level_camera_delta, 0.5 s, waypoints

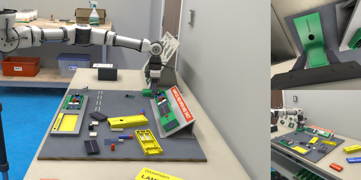R 114 497 1385, 0 100 0, 4 0 -100, 57. Base. Camera 1346, 2 33 94, 100 -5 0

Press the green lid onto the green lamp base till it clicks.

R497470499500506500489
